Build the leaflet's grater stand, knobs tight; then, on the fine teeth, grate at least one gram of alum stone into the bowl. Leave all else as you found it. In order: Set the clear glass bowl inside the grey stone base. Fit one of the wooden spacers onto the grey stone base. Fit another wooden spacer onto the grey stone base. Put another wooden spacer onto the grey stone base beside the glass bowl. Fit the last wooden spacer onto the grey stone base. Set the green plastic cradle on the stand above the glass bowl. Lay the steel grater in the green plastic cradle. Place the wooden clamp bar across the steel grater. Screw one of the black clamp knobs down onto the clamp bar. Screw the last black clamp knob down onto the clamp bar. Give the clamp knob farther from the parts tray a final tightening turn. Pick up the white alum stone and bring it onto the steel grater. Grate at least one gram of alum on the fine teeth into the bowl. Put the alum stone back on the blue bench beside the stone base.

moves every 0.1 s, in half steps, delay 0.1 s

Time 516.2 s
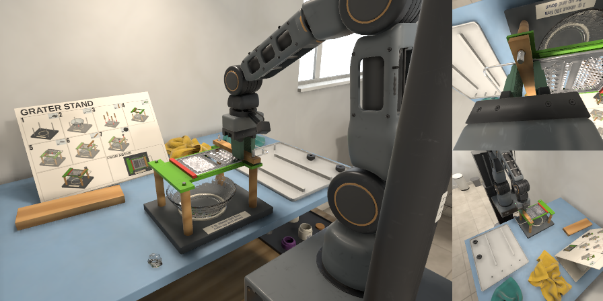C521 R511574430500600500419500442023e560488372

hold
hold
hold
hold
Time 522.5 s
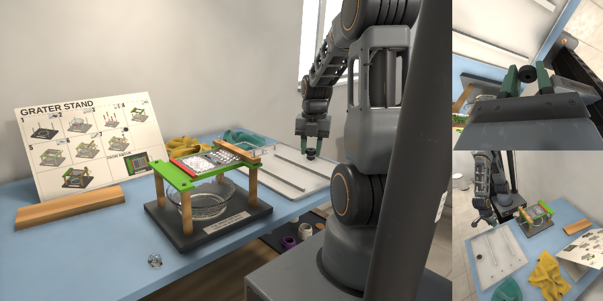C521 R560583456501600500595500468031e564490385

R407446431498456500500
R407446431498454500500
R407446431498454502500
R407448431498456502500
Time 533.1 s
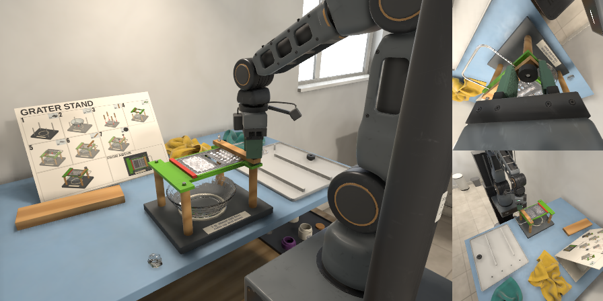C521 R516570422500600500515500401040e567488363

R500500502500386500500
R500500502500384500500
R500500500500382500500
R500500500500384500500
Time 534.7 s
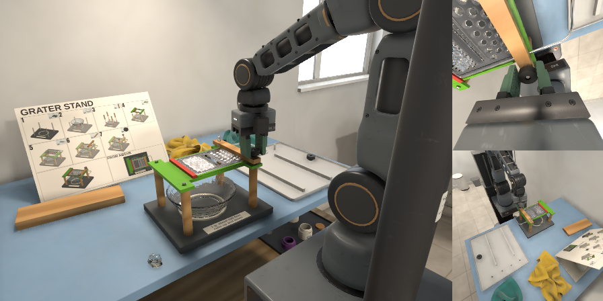C521 R517570423500600500591500541031e567488363

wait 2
R500498500500508500500
R500500500500548500500
R500500500500592500500
R498500500500612500500
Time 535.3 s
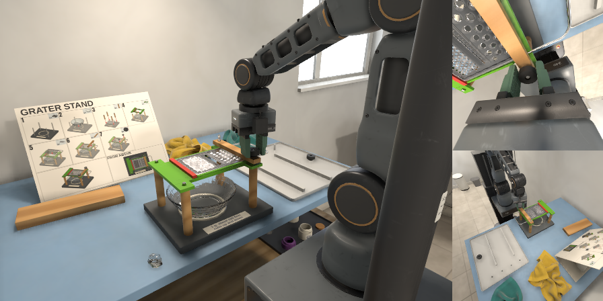C521 R517570423500600500596500526031e567488363

R498500500500616500500
R498500500500618500500
R496500500500616500500
R496500500500616500500
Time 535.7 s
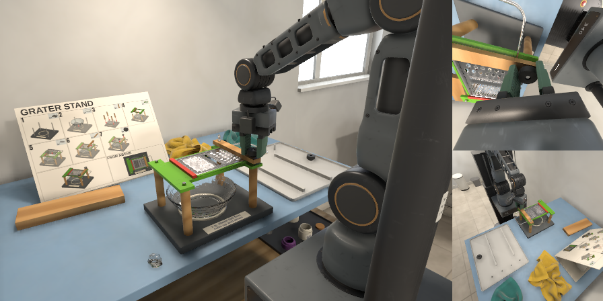C521 R517570422500600500582500443031e567488363

R494500500500616500500
R494500502500616500500
R494500502500618500500
R494500502500616500500
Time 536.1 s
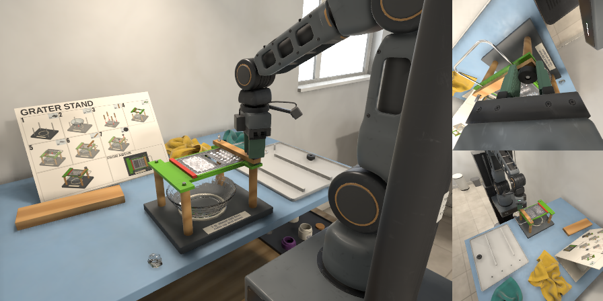C521 R517570422500600499508499400031e567488363

R494500504502616500500
R494500504502616500500
R494500506502616502500
R496500506502616500500
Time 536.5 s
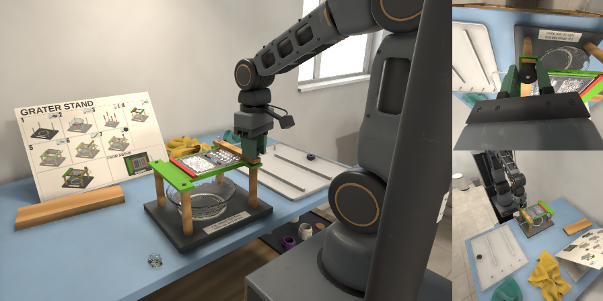C521 R517570422501600499436500423031e567488363

R496500506502616500500
R496500506502618500500
R498500506502618500500
R498500506502616500500
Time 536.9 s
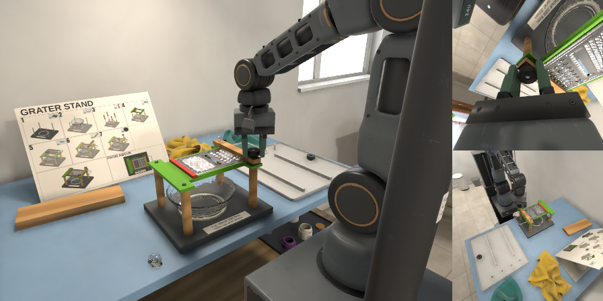C521 R517570422500600499401500512031e567488363

R498500506502616500500
R500500506500616500500
R500500506500618500500
R500500504500618500500
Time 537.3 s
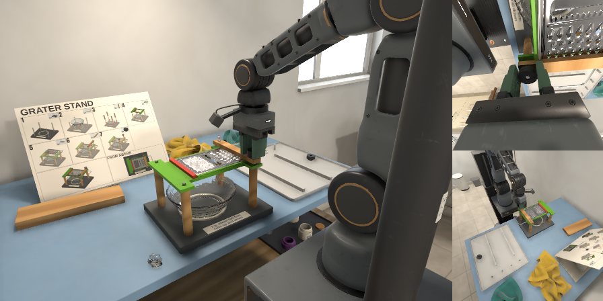C521 R516570422500600499446500584031e567488363

R502500504500616500500
R502500504500616500500
R502500502500608500500
R502500502500566500500
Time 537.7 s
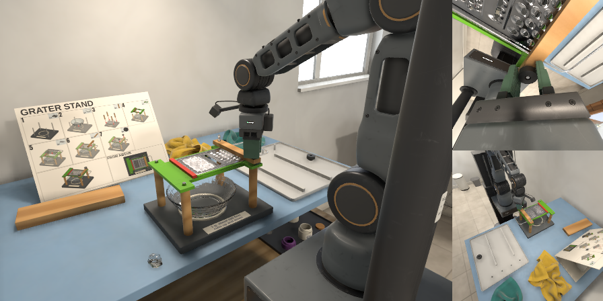C521 R516570422500600500521500598031e567488363

R500500500500522500500
hold
hold
R502500500500500500510
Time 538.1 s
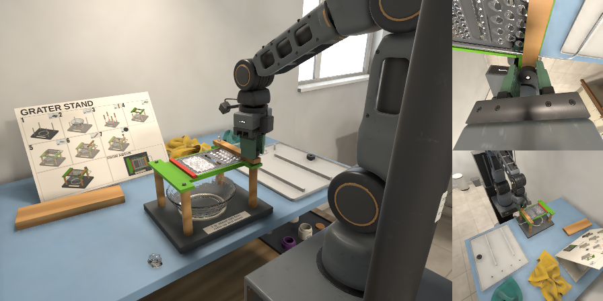C521 R516570422500600500558500581031e567488363

R502500500500500500509
hold
hold
R498500500500492500500
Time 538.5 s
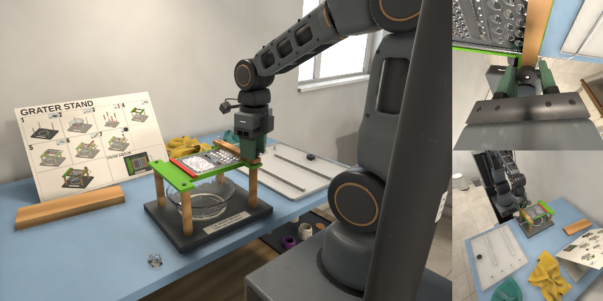C521 R517570422500600500558500581040e567488363

R498500500500452500500
R500500500500408500500
R500500500500388500500
R500500500500382498500
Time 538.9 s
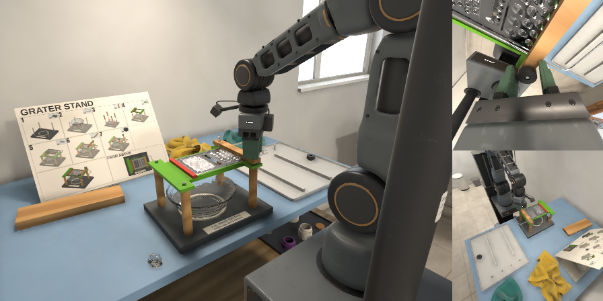C521 R516570422500600500515500599040e567488363

R500500502500382498500
R500500502500384500500
R502498500500384500500
R500498500500384500500
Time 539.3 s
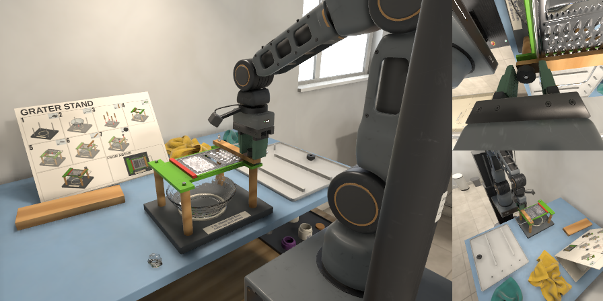C521 R516570423500600500433500574040e567488363

R500500500500384500500
R500502500500384500500
R500500500500384500500
R500500500500382500500
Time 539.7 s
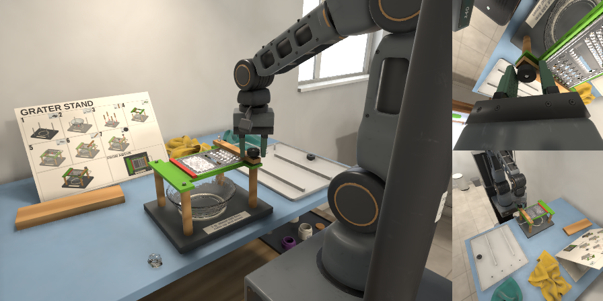C521 R516570422500600500400500494040e567488363

R500500500500384500500
R500500500500384498500
R500500500500384498500
R500500500500384500500
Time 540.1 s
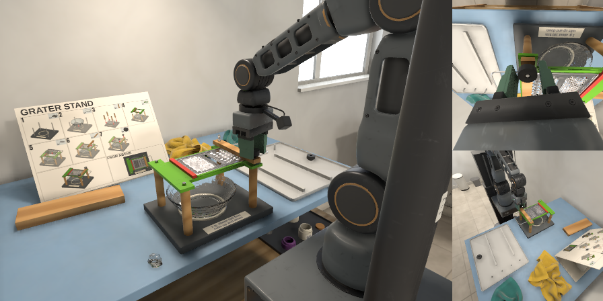C521 R516570422500600500441500419040e567488363

R500500500500384500500
R500500500500382500500
R500500500500382500500
R500500500500384500500
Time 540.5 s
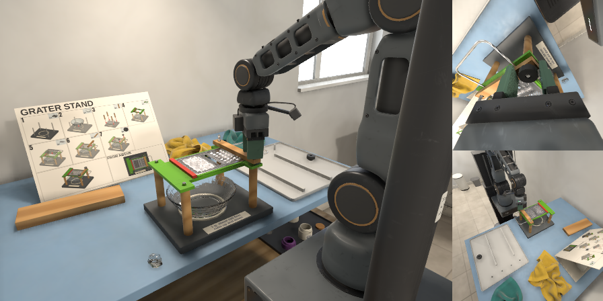C521 R516570422500600500526500403040e567488363

R500500500500386500500
R500500500500384500500
R500498500500384500500
R500498500500382500500
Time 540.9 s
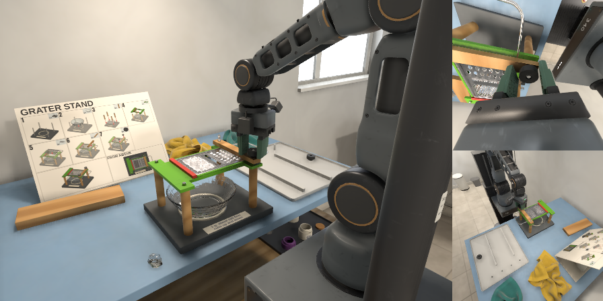C521 R516570422500600499591500458040e567488363

R500500500502382500500
R500500500502392500500
R500500500500434500500
R500500500498478500500
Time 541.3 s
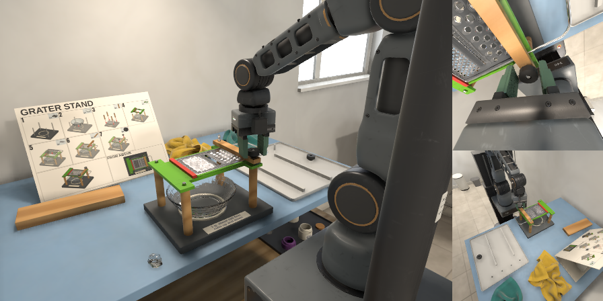C521 R516570422500600500593500538040e567488363

R500500500500496500500
hold
R500500500500502500460
hold
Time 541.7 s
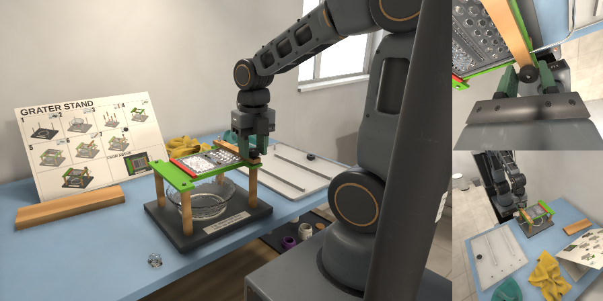C521 R516570422500600500591500542040e567488363

R502500502500500500500
hold
R500500500
hold
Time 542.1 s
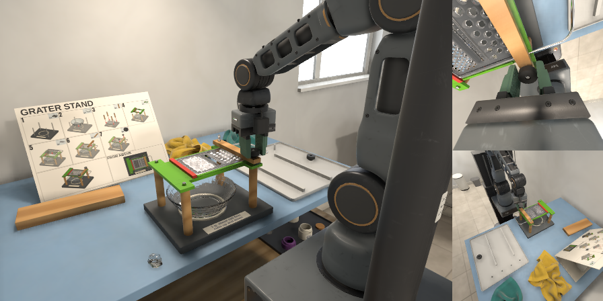C521 R517570423500600500591500541031e567488363

hold
hold
R500500500500508500500
R500500500500550500500
R500500500500594500500
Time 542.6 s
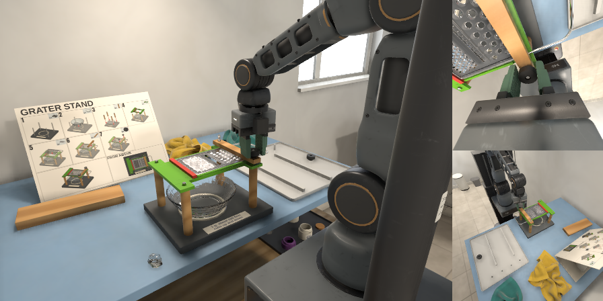C521 R517570423500600500594500535031e567488363

R498500500500612500500
R498500500500616500500
R498500500500618500500
R496500500500616502500
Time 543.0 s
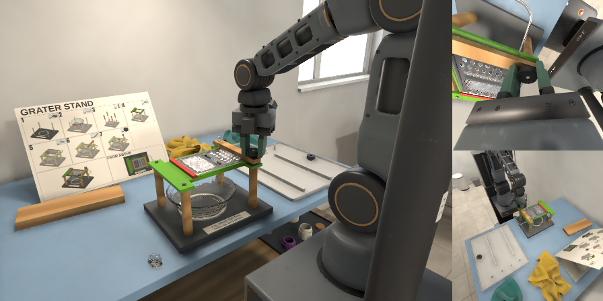C521 R517570423500600500588500453031e567488363

R496500500500616502500
R494500500500618502500
R494500502500618502500
R494500502500616502500
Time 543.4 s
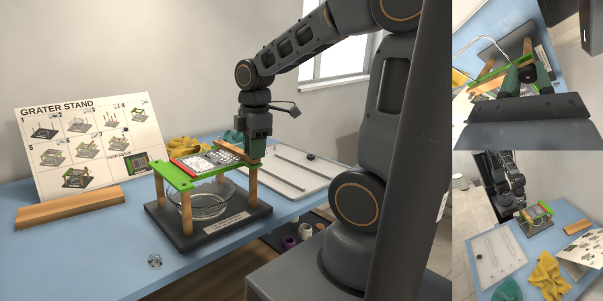C521 R517570422501600500519500402031e567488363

R494500502500616502500
R494500504502616502500
R494500504502616500500
R494500506502616500500
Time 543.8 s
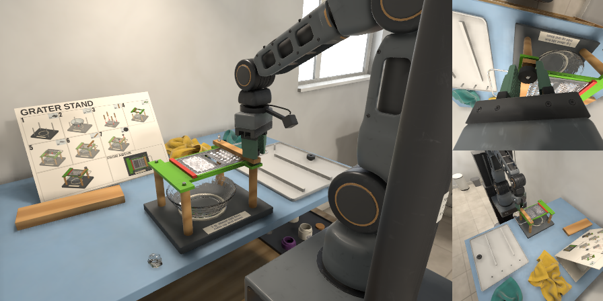C521 R517570422501600499437500423031e567488363

R496500506502618500500
R496500506502616500500
R496500506502616500500
R498500506502618500500
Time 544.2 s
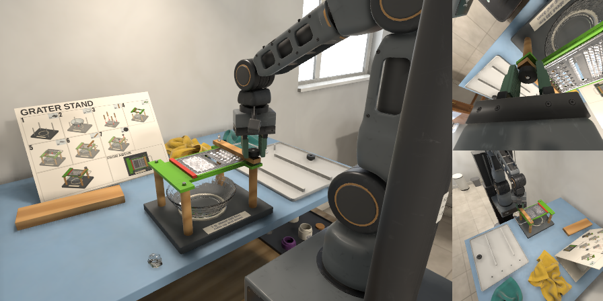C521 R517570422500600499400500501031e567488363

R498500506502616500500
R498500506502616500500
R500500506502616500500
R500500506500616500500
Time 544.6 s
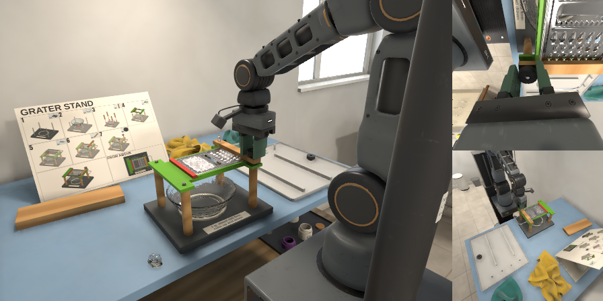C521 R516570422500600499437500578031e567488363

R500500504500616500500
R502500504500616500500
R502500504500616500500
R502500502500610500500
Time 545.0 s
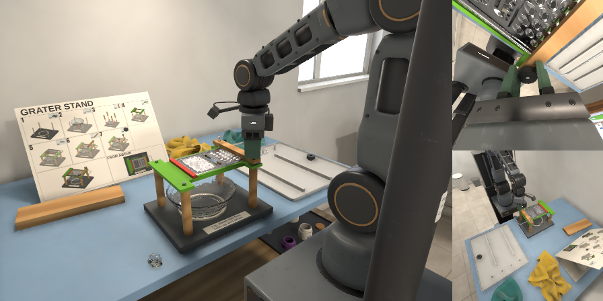C521 R516570422500600500521500598031e567488363

R502500502500566500500
R500500500500524500500
hold
hold
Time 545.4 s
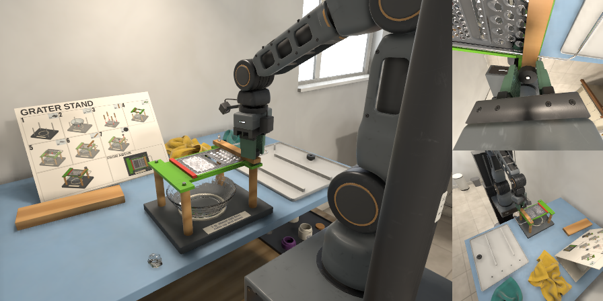C521 R516570422500600500558500581031e567488363

R500500500500500500510
R502500500500500500508
hold
hold
hold
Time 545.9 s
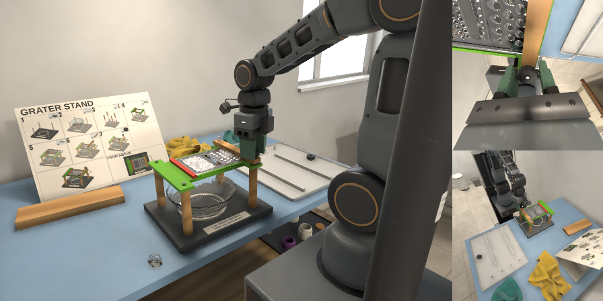C521 R517570422500600500558500581039e567488363

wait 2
R500492502
R502482504500496500500
R507474512500484500500
R515470523500470500500
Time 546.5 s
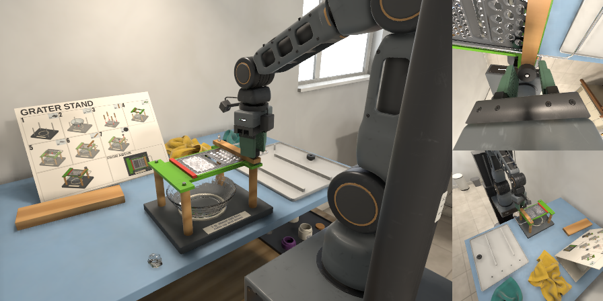C521 R517568423500600500557500582039e567488362

R530472542500450498500
R539482554500434498500
R543492562500422500500
R549498567500414500500
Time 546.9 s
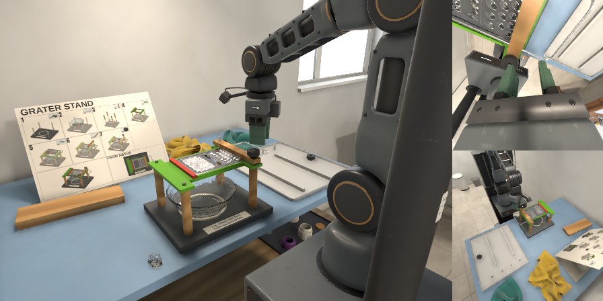C521 R522563431500600500525500597039e566488363

R551502569500410500500
R549502569502410498500
R549500569502410498500
R551500569500410500500
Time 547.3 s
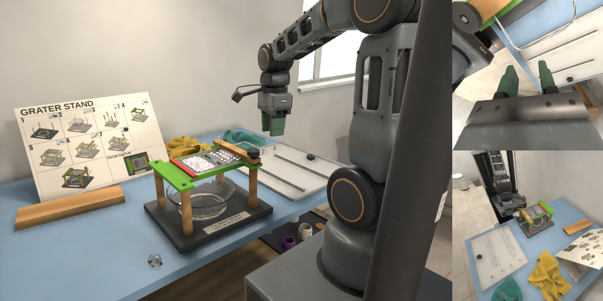C521 R533563446500600500460500592039e563488371

R551502569500410500500
R549504569502410498500
R547510566502410498500
R545520564500408500500
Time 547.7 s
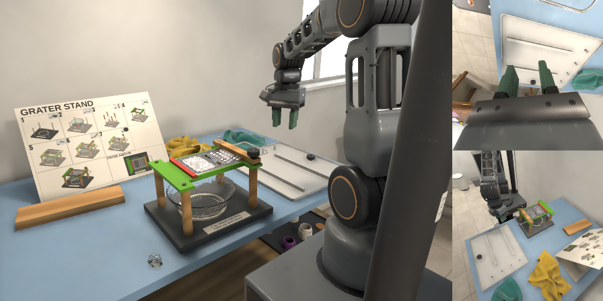C521 R544563461500600500411500546039e561489382

R543530560500410500500
R543538560502410500500
R541544558502410498500
R541546556500410498500
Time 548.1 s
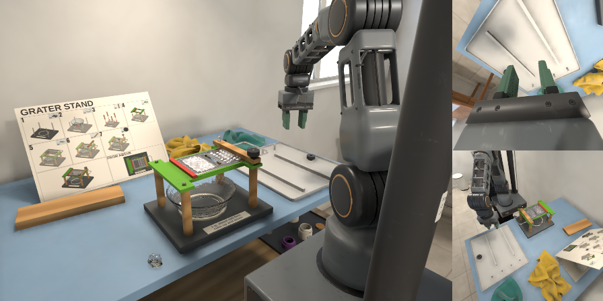C521 R553569475499600500402499479039e562493395

R541548556500410500500
R541548556500410500500
R539546556502410500500
R539546556502410500500
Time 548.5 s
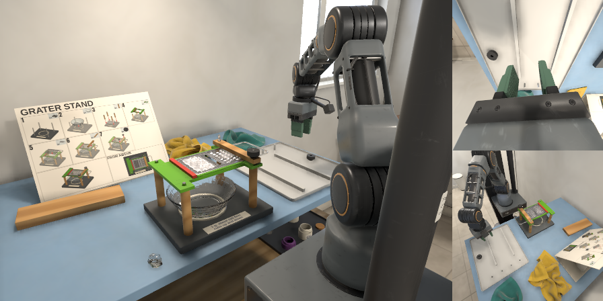C521 R562579487500600499437499422039e564500408

R541548558502410498500
R541548558502410498500
R539548554500412500500
R537548552500418500500
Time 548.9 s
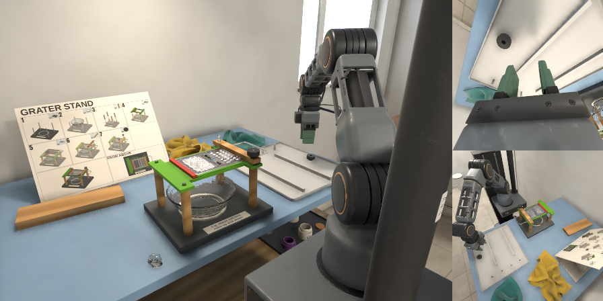C521 R570589498500600500492500400039e568510421

R532546546502430500500
R522540533502446500500
R513530519502466498500
R505520510500484498500
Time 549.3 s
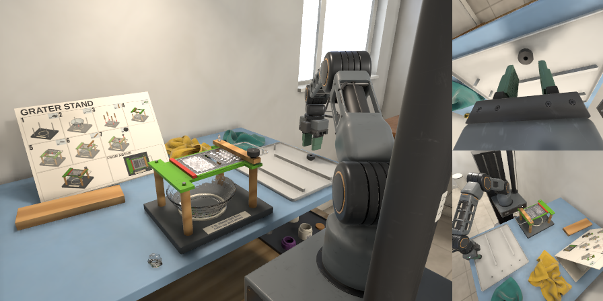C521 R578600510500600500551500414039e571522431

R502510504500494500500
hold
hold
hold
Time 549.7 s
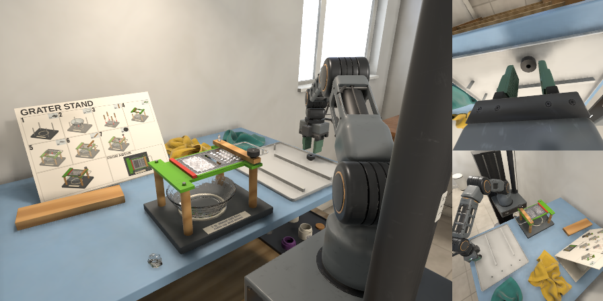C521 R579603511500600500558500418039e572524432

R498508500
R498518498
R498528498
R498532498
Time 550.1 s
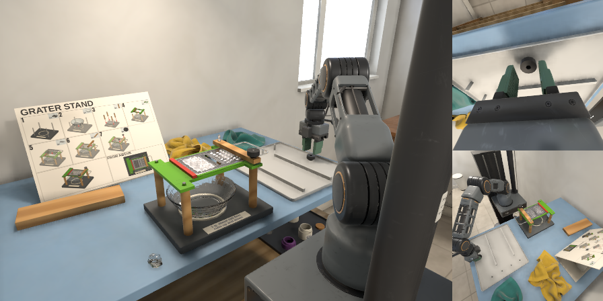C521 R579605511500600500558500418039e572525432

R498528498
R500518498
hold
R500502500
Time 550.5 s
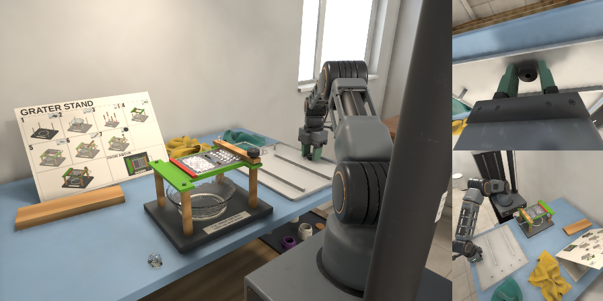C521 R579610510500600500558500418039e572527433

hold
hold
R500500500500500500461
hold
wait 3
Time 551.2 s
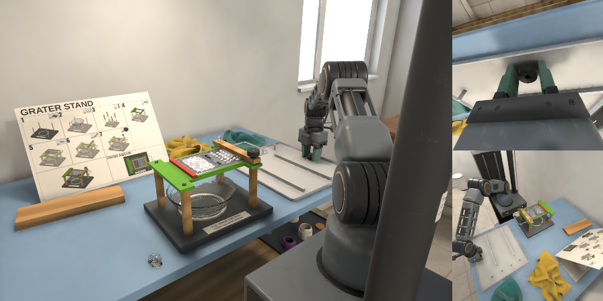C521 R579611510500600500558500418034e572527434

hold
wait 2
R500496500
R498486498500498500500
R486472491500494500500
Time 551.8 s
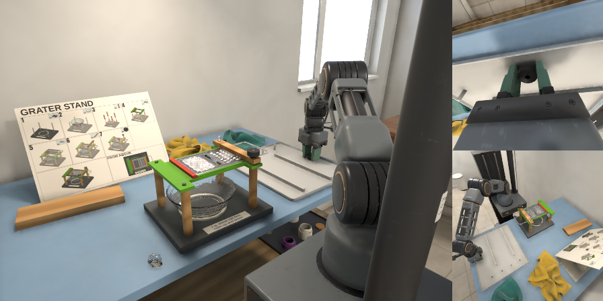C521 R579610510500600500558500418031e572527433

R471458481500488500500
R451450469500478500500
R430444454500468500500
R415444446500462500500
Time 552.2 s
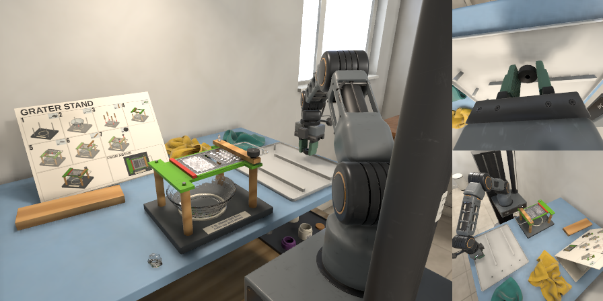C521 R573602506500600500566500424031e568519429

R407444439500458500500
R405446437498456500500
R403446437498456500500
R403446437498456500500
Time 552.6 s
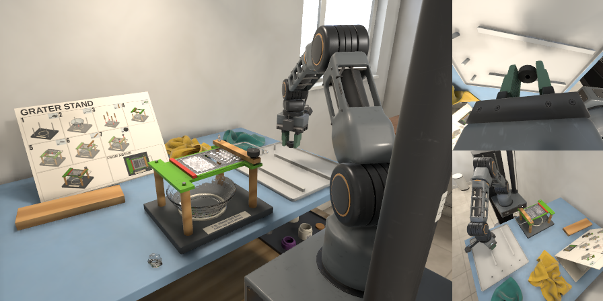C521 R553590493500600501585500448031e560506416

R401446435498456500500
R403446437498456502500
R405446437500456502500
R403446437500456500500
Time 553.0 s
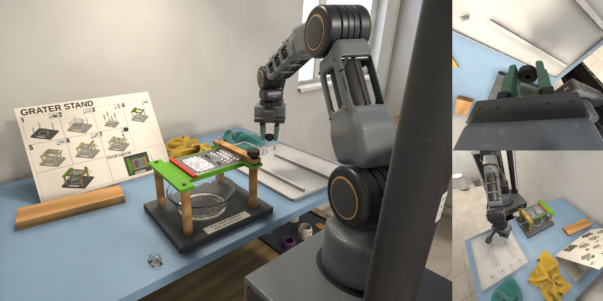C521 R532578479500600500598500479031e554498403

R401446437498456500500
R403448439498456500500
R405448439500456502500
R415456444500462502500
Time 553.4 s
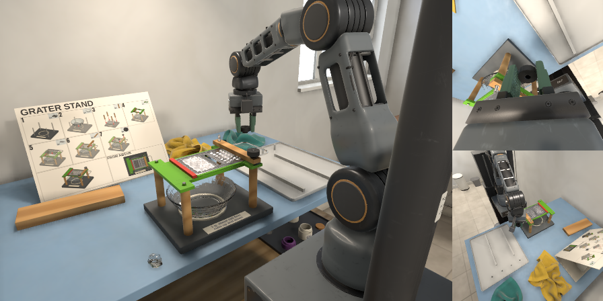C521 R511567465501600500599499513031e550494393

R428470454498468500500
R449486469498478500500
R469498482500488500500
R486502491500494500500
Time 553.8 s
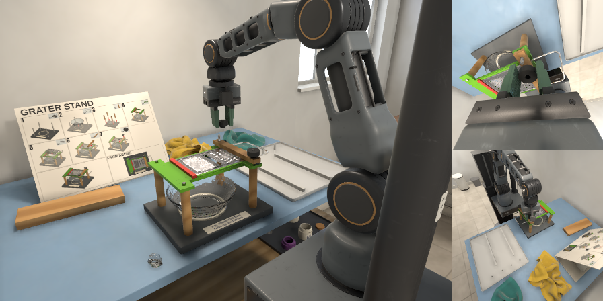C521 R496560455501600500593499536031e547493389

hold
hold
hold
hold
R500508502
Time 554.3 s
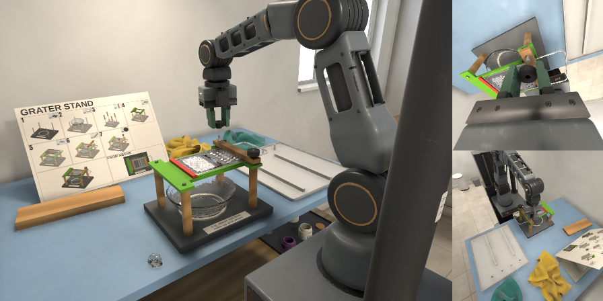C521 R494560454501600500592499539031e546494389

R500518504500500502500
R500522502
R502520500
R500510500
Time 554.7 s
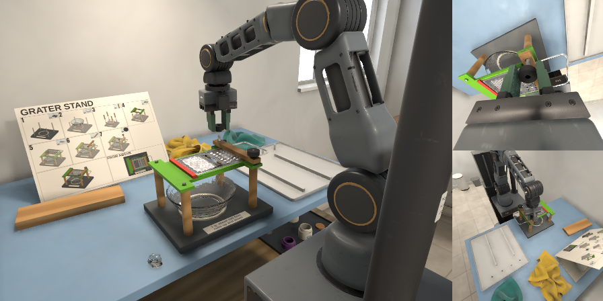C521 R494563454500600500592500539031e546494390

hold
R500500500
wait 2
R500502500
R500504500
R500508500
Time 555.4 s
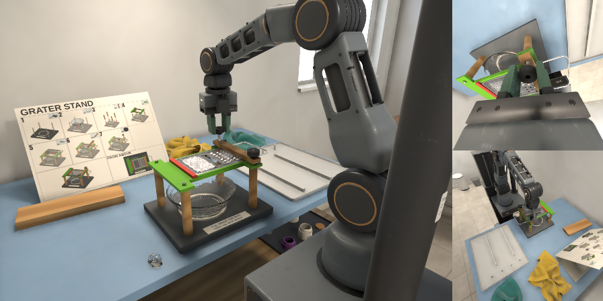C521 R494565454500600500592500539031e545494390

R500510500
R500510500
R500510500
R500512500
